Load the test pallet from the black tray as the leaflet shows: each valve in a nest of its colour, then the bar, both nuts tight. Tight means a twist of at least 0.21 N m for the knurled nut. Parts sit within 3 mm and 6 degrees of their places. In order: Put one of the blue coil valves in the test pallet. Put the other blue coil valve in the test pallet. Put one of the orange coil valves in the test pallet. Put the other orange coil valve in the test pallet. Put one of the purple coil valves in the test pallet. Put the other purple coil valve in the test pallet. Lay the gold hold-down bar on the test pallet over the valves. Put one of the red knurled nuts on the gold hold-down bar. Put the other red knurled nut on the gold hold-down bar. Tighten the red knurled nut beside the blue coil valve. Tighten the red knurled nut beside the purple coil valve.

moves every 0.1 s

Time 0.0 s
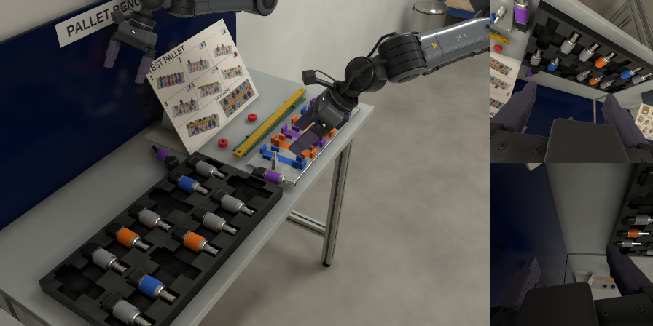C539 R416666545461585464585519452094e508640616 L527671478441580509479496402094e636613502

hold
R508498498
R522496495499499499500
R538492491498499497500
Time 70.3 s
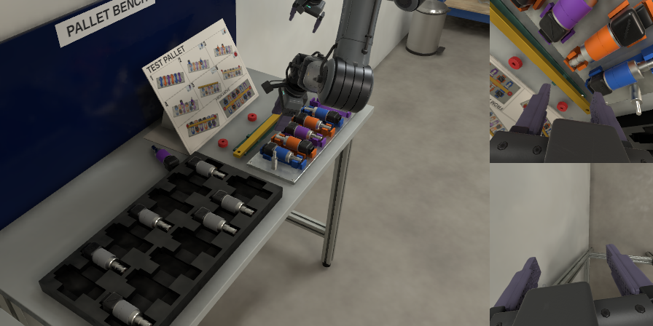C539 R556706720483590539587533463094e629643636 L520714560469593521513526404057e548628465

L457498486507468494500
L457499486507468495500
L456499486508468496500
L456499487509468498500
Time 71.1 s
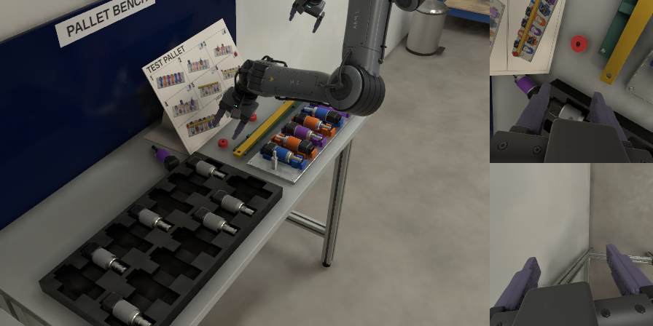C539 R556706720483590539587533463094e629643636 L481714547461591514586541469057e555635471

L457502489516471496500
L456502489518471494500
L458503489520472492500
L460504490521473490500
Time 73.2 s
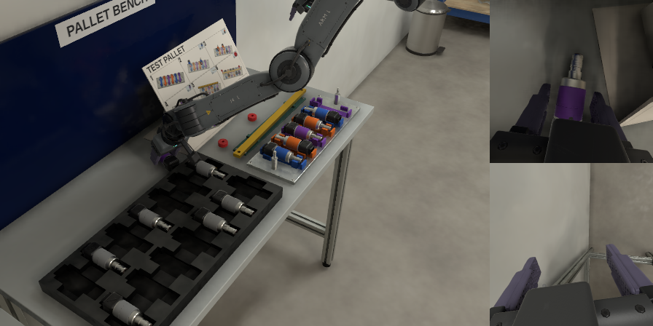C539 R556706720483590540587533463094e629643636 L435737546468586539577500564057e526642508

hold
L500500500
hold
L500500500500500500460
L500500500500500500460
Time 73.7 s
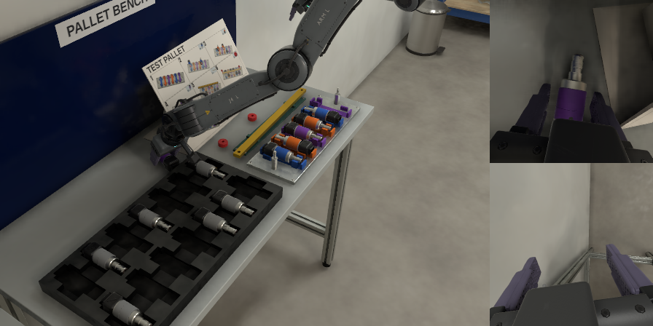C539 R556706720483590539587533463094e629643636 L435737546467586539577500564057e525642509

L500500500500500500460
hold
L500500500500500500460
L500500500500500500490
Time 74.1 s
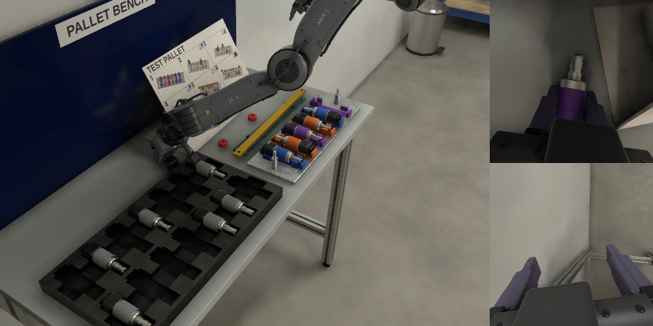C539 R556706720483590539587533463094e629643636 L435737546467586539577500564037e525642509

L500498500500500500490
L500487499500500500490
L500473497
L503459487
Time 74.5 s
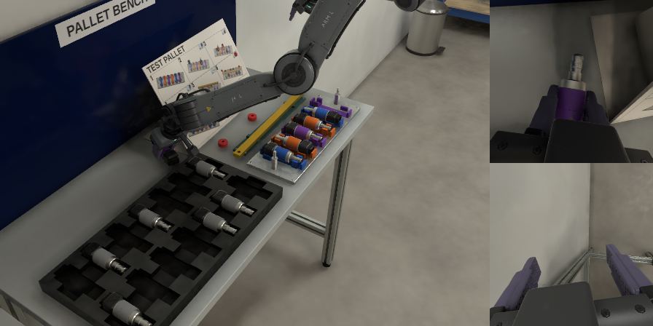C539 R556706720483590539587533463094e629643636 L436729545467586539577500564037e528643506

L510452481500499500500
L529459490500498500500
L547472507500497500500e552514490
L557486522500497499500e556514500
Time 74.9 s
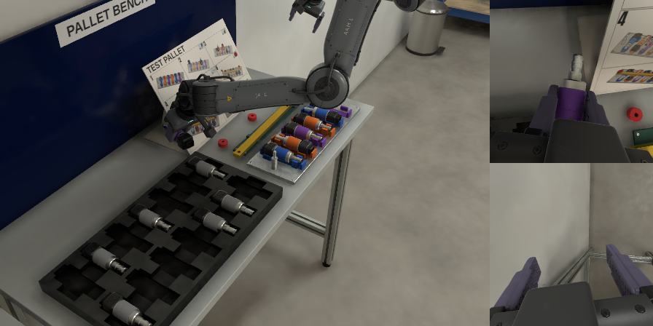C539 R556706720483590539587533463094e629643636 L451713544466586537574501567037e545647498

L558495530501497499500
L556499533501496500500
L557500533500496500500
L558500533500497500500
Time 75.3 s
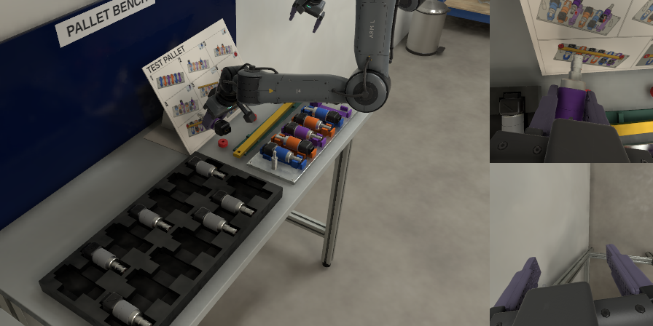C539 R556706720483590539587533463094e629643636 L476712558464586535571500571037e569650499

L557500533500497500500
L556500532500496500500
L557500532500496500500
L557500532500497500500
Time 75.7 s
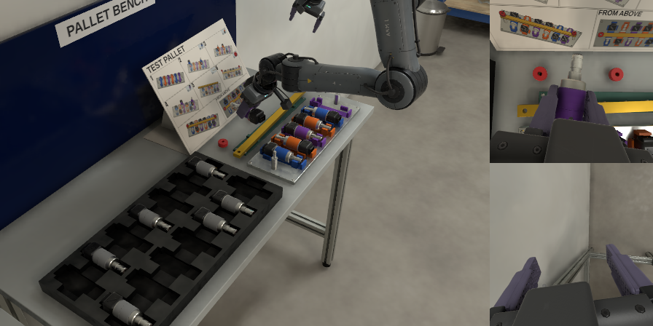C539 R556706720483590539587533463094e629643636 L501712573463587533567500574037e587646497

L557500532500497500500
L556500532500496500500e521495506
L556500531500496500500e523496515
L556500532500496500500
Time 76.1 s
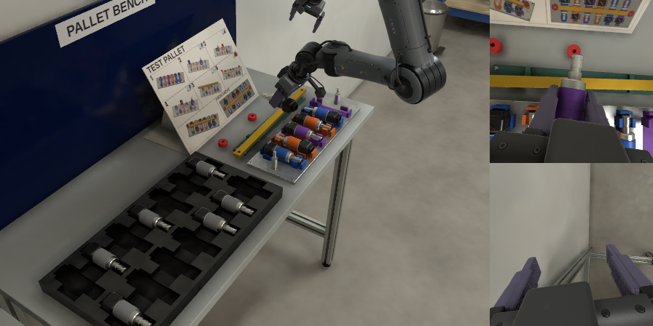C539 R556706720483590540587533463094e629643636 L526712588461586532563500578037e597644499

L556500532500496500500
L556500532500496501500
L557500531500496500500
L557501531500496500500
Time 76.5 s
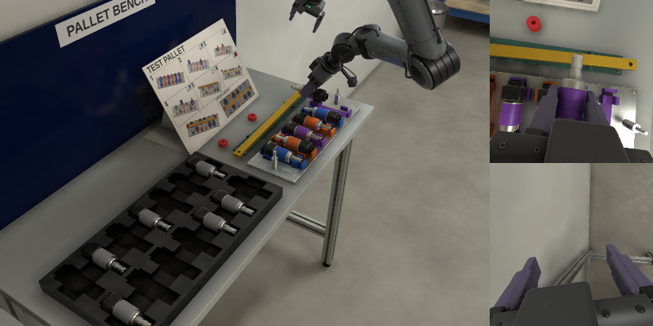C539 R556706720483590540587533463094e629643636 L551713602459586530558500581037e608641511

L553504530500496500500
L544514526
L533524519500499500500
L521525511500499499500
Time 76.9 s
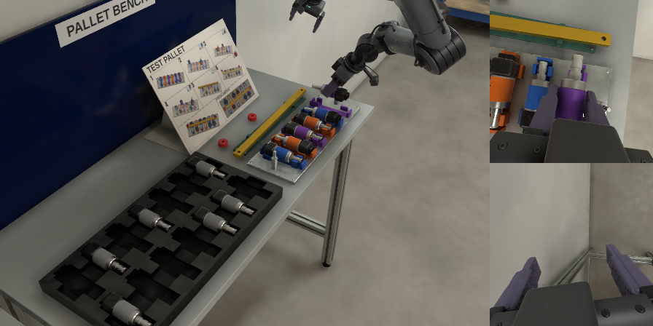C539 R556706720483590540587533463094e629643636 L569720613457586528555500583037e615637523

L511521505
L503512502
hold
hold
hold
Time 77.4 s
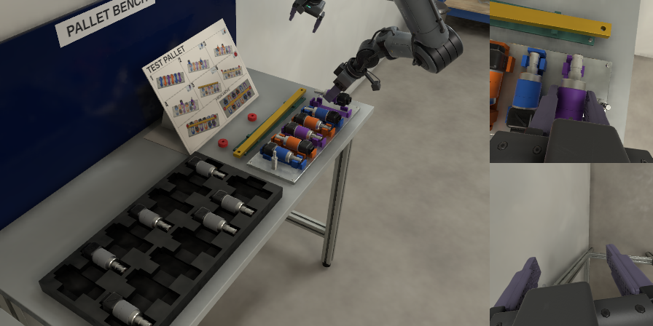C539 R556706720483590539587533463094e629643636 L570725613458586528555500583037e614638526

hold
L500507500500500501500
L499514500
L499515500
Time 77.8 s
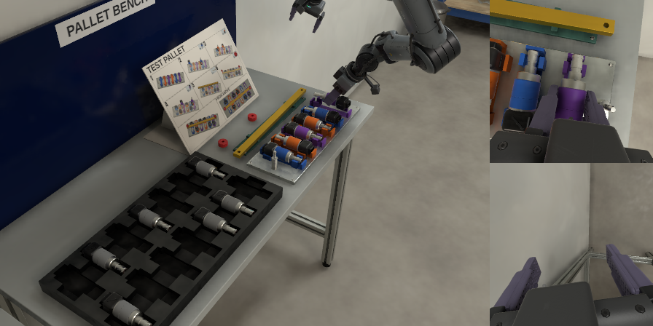C539 R556706720483590539587533463094e629643636 L570729614457586528555500583037e613638527

L500514500
L500512499
L500510500
L500506500
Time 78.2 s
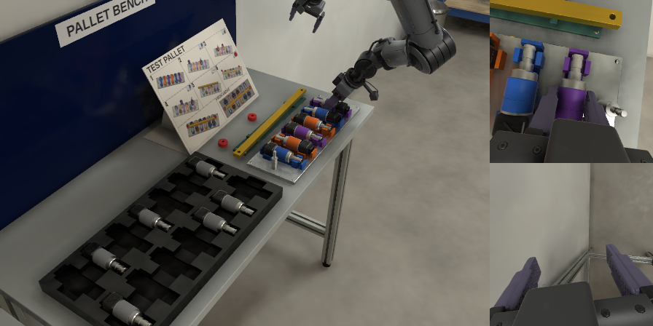C539 R556706720483590539587533463094e629643636 L570734613457586528555500584037e611640528

hold
hold
L500500500500500500510
L500500500500500500508
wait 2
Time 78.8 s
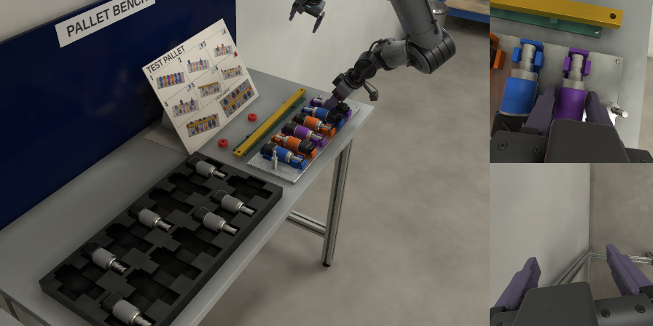C539 R556706720483590539587533463094e629643636 L570734613457586528555500583045e611640528

L501498499
L505488496
L509477492499501500500
L502465489495507499500
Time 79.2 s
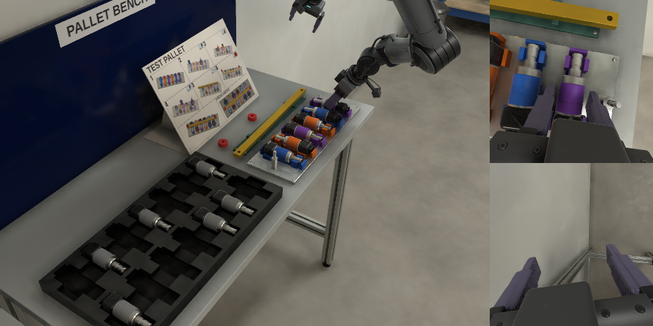C539 R556706720483590539587533463094e629643636 L572729612458586528556500583045e614638525

L490459488492515499500
L476468489493522498500e486509475
L468481491494528496500e472516474
L462490492496532495500
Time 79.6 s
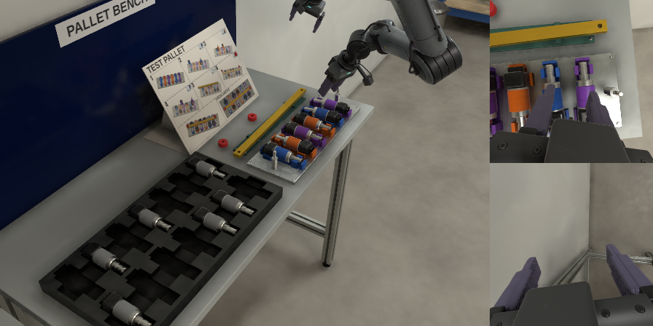C539 R556706720483590539587533463094e629643636 L564715607470591530579505561045e609641514

L461494493497533496500
L460498490494533498500
L458500488490533500500
L457502488487532502500
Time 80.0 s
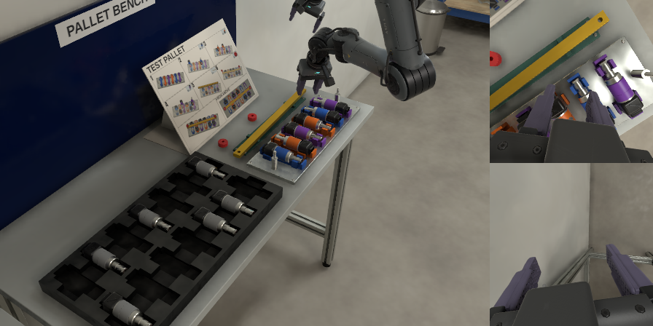C539 R556706720483590539587533463094e629643636 L546713602490595531599506514045e592647508

L458504487485531503500
L460506487483531502500
L461509487482529501500
L468520490486524500500
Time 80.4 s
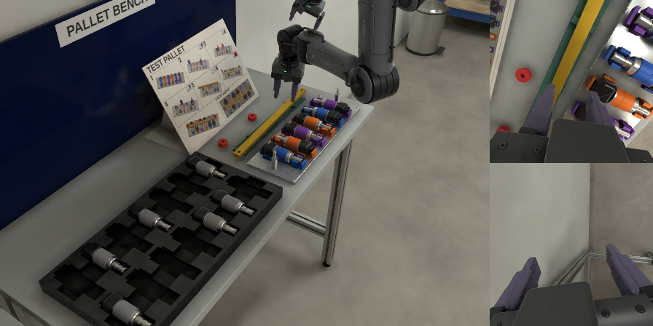C539 R556706720483590540587533463094e629643636 L528716596497600509594506466045e573652513

L477530493491518499500
L488529496496511498500
L493521498499505499500
L497511499499502500500
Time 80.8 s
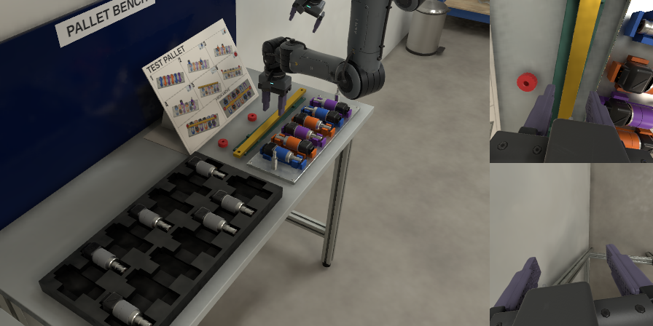C539 R556706720483590540587533463094e629643636 L521728594500600500586500448045e568653519

hold
hold
hold
L501509499501500499500
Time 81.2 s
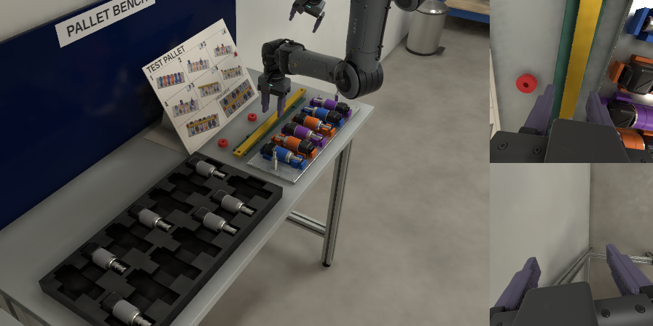C539 R556706720483590539587533463094e629643636 L521729594499600500585500448045e568653519

L501517500
L501519500
L499515500
L499509500
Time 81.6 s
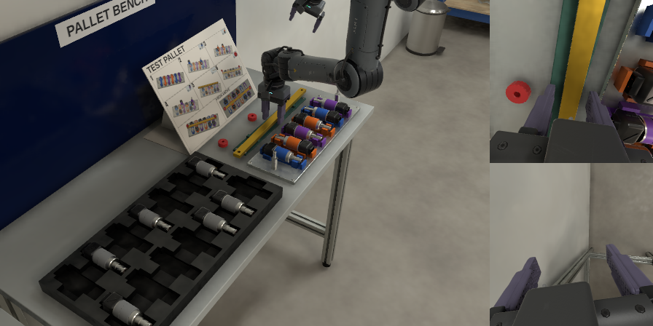C539 R556706720483590540587533463094e629643636 L521736594500600500585500448045e568653521

hold
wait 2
L500500499500500500460
L500500499500500500460
L500500500500500500460
